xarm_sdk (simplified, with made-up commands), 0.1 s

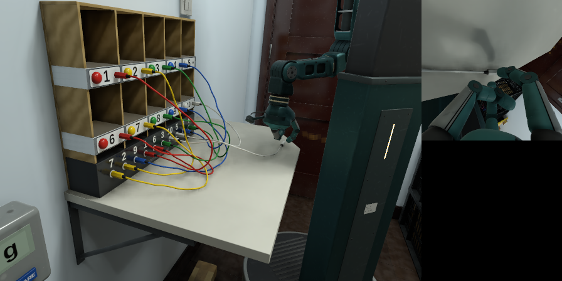R 89 153 26, 28 -44 -85, 46 -72 52, 30, tips 0 30 106, 17 10 152, -18 10 152. Base. Camera -676 713 353, 87 -34 -35, -35 -94 4
arm.set_servo_cartesian([89.2, 152.7, 26.3, 148.5, 0.1, 32.9])
arm.set_gripper_position(174)
arm.move_thumb(0.0, 29.8, 106.1)
arm.move_index(17.5, 10.1, 152.1)
arm.move_middle(-17.6, 10.2, 152.5)
base.move(0.0, 0.0, 0.0)

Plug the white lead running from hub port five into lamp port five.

arm.set_servo_cartesian([88.5, 154.1, 12.2, 148.9, 0.1, 32.5])
arm.move_thumb(0.0, 29.8, 106.0)
arm.move_index(17.5, 9.8, 152.2)
arm.move_middle(-17.8, 10.5, 152.4)
base.move(0.1, 0.0, 0.0)
